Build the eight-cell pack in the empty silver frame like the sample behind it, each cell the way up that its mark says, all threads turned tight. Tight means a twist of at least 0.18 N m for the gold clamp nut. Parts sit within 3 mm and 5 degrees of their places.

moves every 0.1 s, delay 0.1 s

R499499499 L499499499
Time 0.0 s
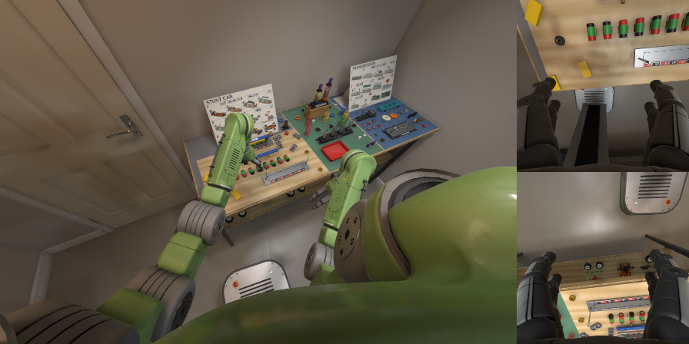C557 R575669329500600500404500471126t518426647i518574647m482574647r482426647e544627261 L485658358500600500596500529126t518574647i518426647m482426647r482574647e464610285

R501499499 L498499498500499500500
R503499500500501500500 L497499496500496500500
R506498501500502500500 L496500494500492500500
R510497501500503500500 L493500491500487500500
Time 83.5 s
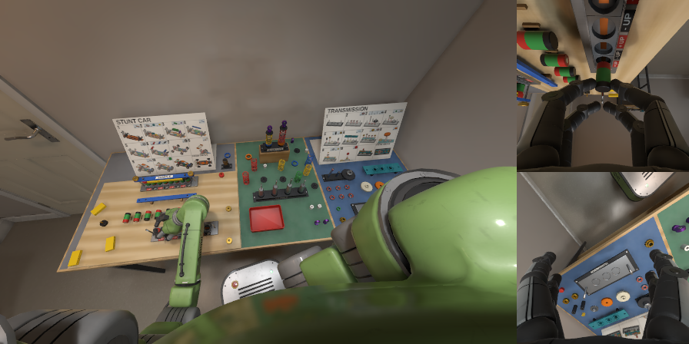C557 R629653295500600500410500544126t518426647i518574647m482574647r482426647e562615268 L403675299426567493510500400017t518517647i518483647m482490644r482508644e449645228

hold
hold
hold
L499502499
L499504499
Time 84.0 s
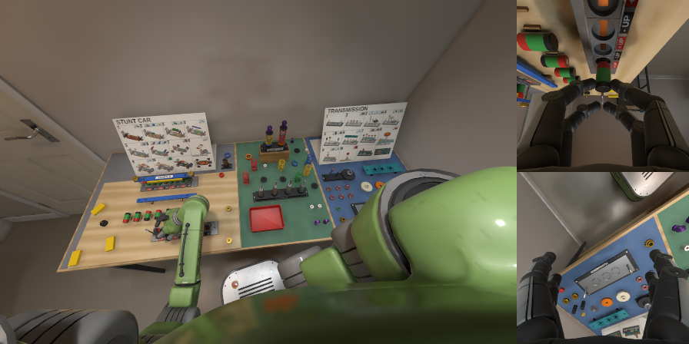C557 R629653295500600500410500544126t518426647i518574647m482574647r482426647e562615268 L403675299426567493509500400017t518517647i518483647m482490644r482508644e449645228

L500504499
L500503500
L500502500
L501501499
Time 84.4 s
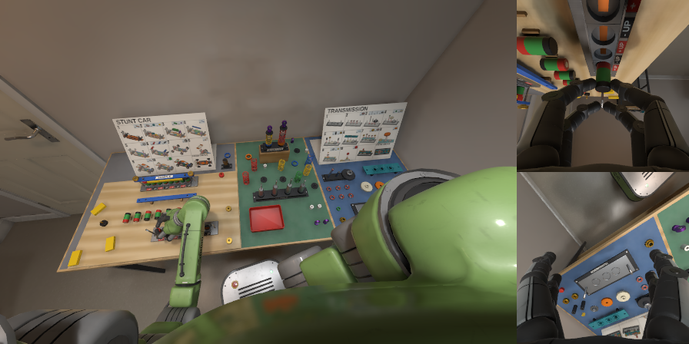C557 R629653295500600500410500544126t518426647i518574647m482574647r482426647e562615268 L403677300426567493510500400017t518517647i518483647m482490644r482508644e449645227

L501502499
L499502499
L497502499501500497500
L496501499501500495500
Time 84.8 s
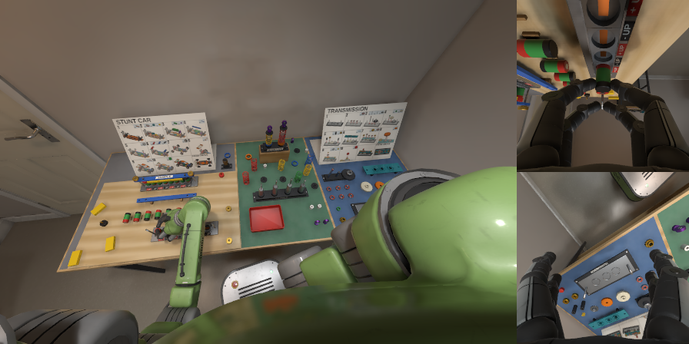C557 R629653295500600500410500544126t518426647i518574647m482574647r482426647e562615268 L403678300426567493509500400017t518517647i518483647m482490644r482508644e449645227

L497500499501500496500
hold
hold
L500500500t500497499i499505498
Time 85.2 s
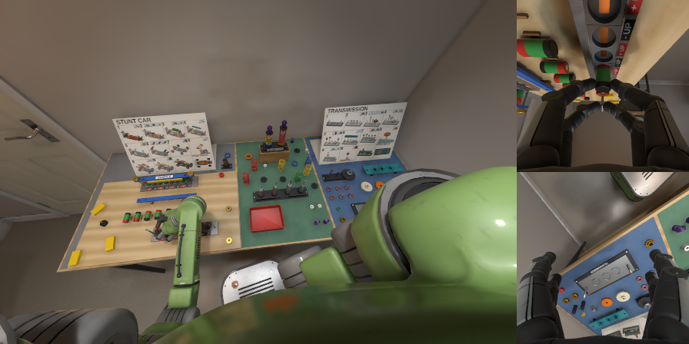C557 R629653295500600500410500544126t518426647i518574647m482574647r482426647e562615268 L402678300430571494510501400017t518517647i518483647m482490644r482508644e449645227

Lt500499500i500502500
Lt500501500i500499500
L499500499t500501500i500498500m500498500r500502500
Lt500502500i500498500m500497500r500503500
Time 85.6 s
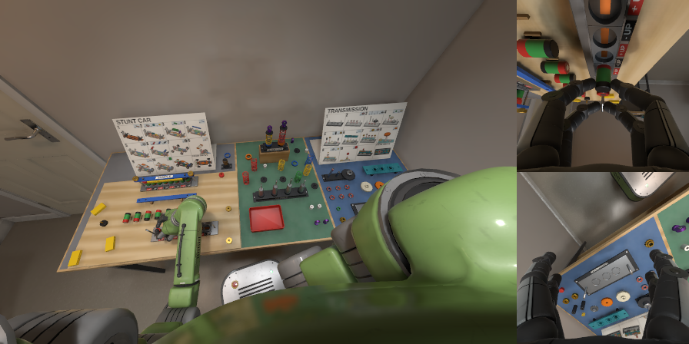C557 R629653295500600500410500544126t518426647i518574647m482574647r482426647e562615268 L402678300430571494510501400019t518518647i518482647m482490644r482508644e449645227

Lt500503500i500497500m500496500r500504500
Lt500505500i500495500m500493501r500509501
L500500499t500503500i500496500m500492502r500510502
Lm500493502r500509502
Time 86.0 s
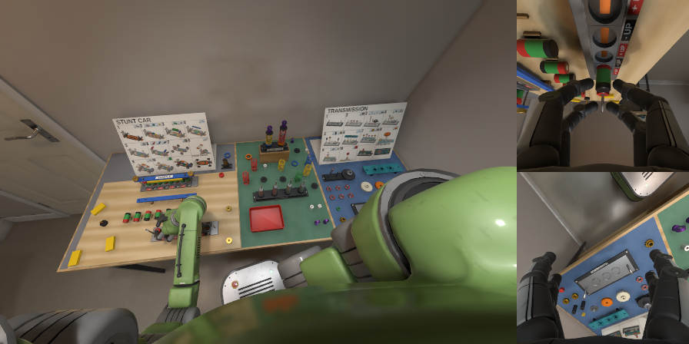C557 R629653295500600500410500544126t518426647i518574647m482574647r482426647e562615268 L402678300430571494510501400027t518522647i518479647m482485645r482514645e449645227

Lm500495501
Lr500503501
hold
Lm500499500
Lr500501500
L499498499
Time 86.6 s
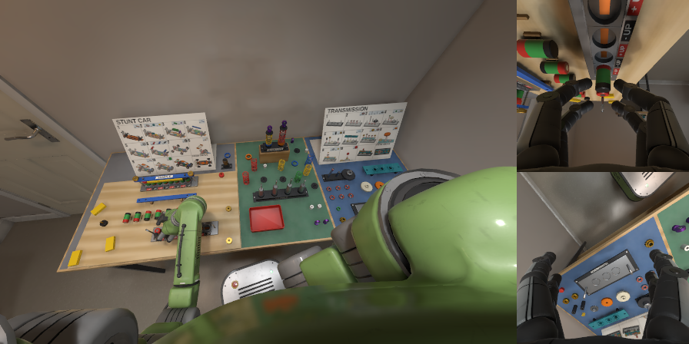C557 R629653295500600500410500544126t518426647i518574647m482574647r482426647e562615268 L402678300430571494510501400029t518522647i518477647m482478646r482522647e449645227

L499493500499501499500
L497488504500502499500
L493485513500507497500
L488486523500513493500
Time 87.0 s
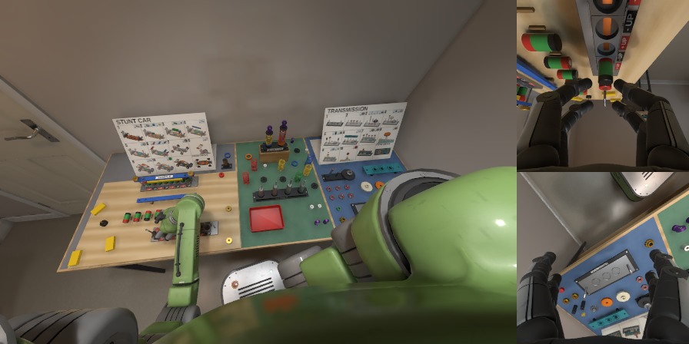C557 R629653295500600500410500544126t518426647i518574647m482574647r482426647e562615268 L402675301430572496507500400029t518522647i518477647m482478646r482522647e449644228

L484491535499520489500
L481496544498527486500
L481498546496533484500
L481499543494538483500
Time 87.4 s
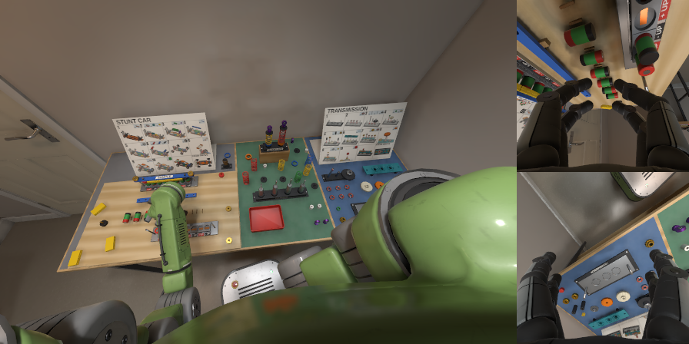C557 R629653295500600500410500544126t518426647i518574647m482574647r482426647e562615268 L395672318446583514473499404029t518522647i518477647m482478646r482522647e448644237

L481499533491541482500
L480500521487543483500
L474505508485543485500
L469512498483541488500
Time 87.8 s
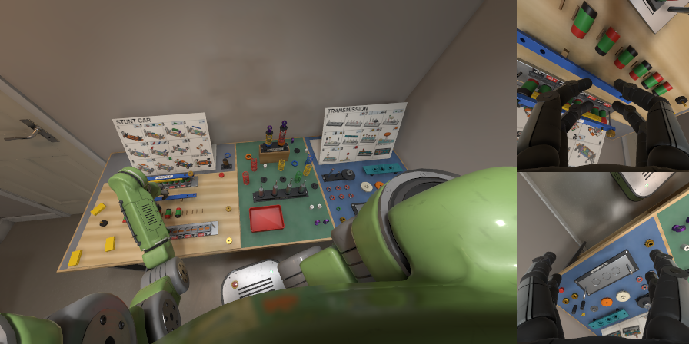C557 R629653295500600500410500544126t518426647i518574647m482574647r482426647e562615268 L387673331482596521422499438029t518522647i518477647m482478646r482522647e437640254

L468519491485535492500
L470523489488528496500
L477520490491519498500
L486513493494511500500
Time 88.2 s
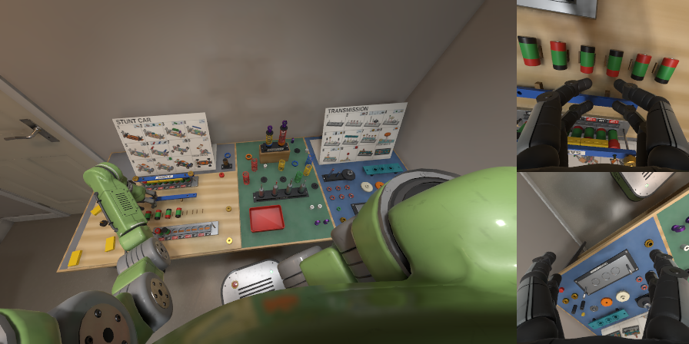C557 R630653295500600500410500544126t518426647i518574647m482574647r482426647e562615268 L375682327500600503402501481029t518522647i518477647m482478646r482522647e423632265

L494505496498505501500
L499501498
hold
L500499499500500500500
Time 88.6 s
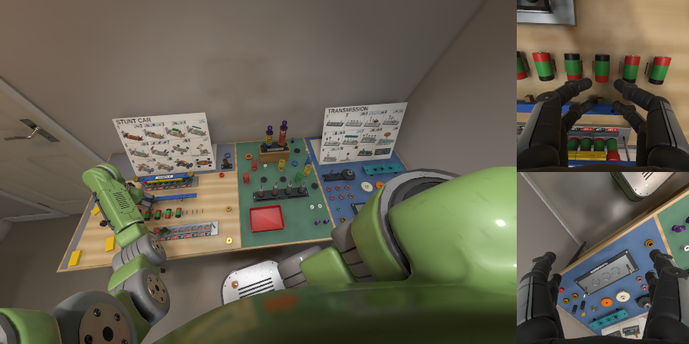C557 R630653295500600500410500544126t518426647i518574647m482574647r482426647e562615268 L372684326500600500401500488029t518522647i518477647m482478646r482522647e420630267

L500500499
hold
L501503499
L502507499500501500500
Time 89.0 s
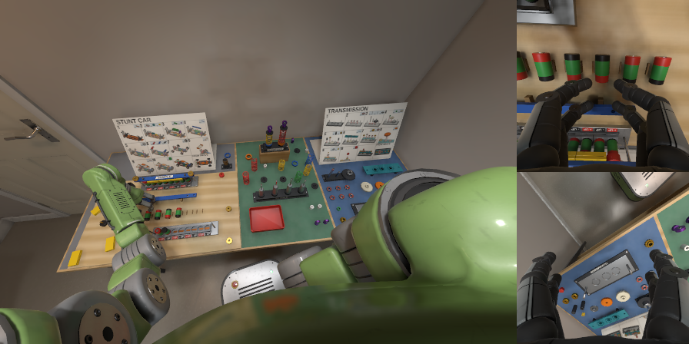C557 R630653295500600500410500544126t518426647i518574647m482574647r482426647e562615268 L372684326500600500401500488029t518522647i518477647m482478646r482522647e420630267

L502512499
L500514499
L500511499
L500506499
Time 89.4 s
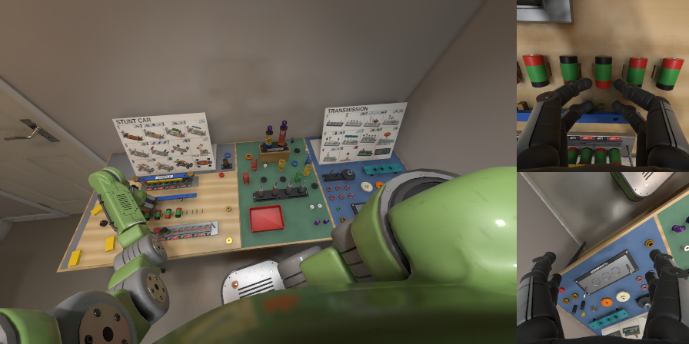C557 R629653295500600500410500544126t518426647i518574647m482574647r482426647e562615268 L372690326500600500401500489029t518522647i518477647m482478646r482522647e421631267

L501503498
hold
hold
Lt500496500i500504500m500502501r500497500
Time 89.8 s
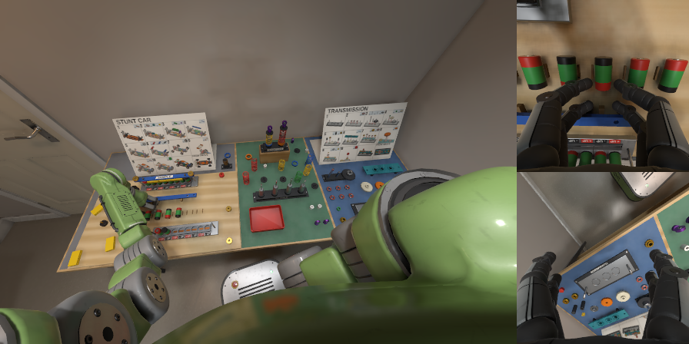C557 R629653295500600500410500544126t518426647i518574647m482574647r482426647e562615268 L372691326500600500401500489028t518522647i518478647m482478646r482522647e421631267

L500501499t500494500i500506500m500504501r500495500
Lt500494500m500504500r500495500
Lt500495500i500505500m500506500r500495500
Lt500498499i500502499m500502499r500499499
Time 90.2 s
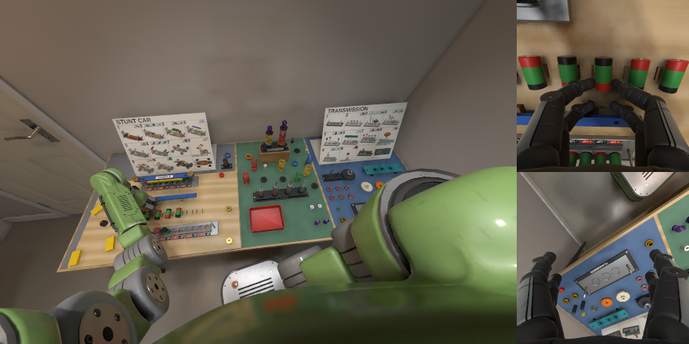C557 R629653295500600500410500544126t518426647i518574647m482574647r482426647e562615268 L372691326500600500401500489020t518518647i518482647m482481647r482518647e421631267

Li500503499r500499499
hold
hold
hold
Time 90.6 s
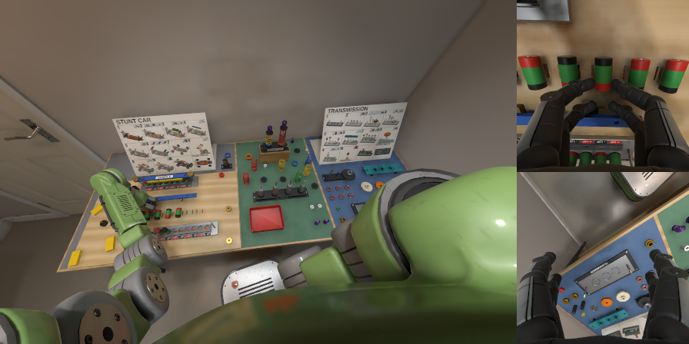C557 R629653295500600500410500544126t518426647i518574647m482574647r482426647e562615268 L372691326500600500401500489019t518518647i518482647m482483646r482517646e421631267

hold
L500499499
L500495498
L500491497
L501488495
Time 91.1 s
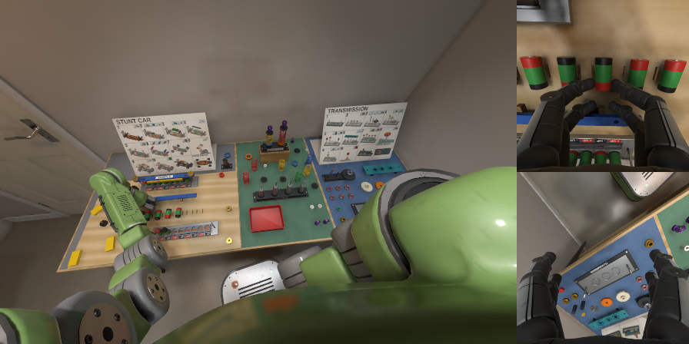C557 R630653295500600500410500544126t518426647i518574647m482574647r482426647e562615268 L373690326500600500401500489020t518518647i518482647m482483646r482517646e421631266

L501488493
L501491492
L500492493
L500495495
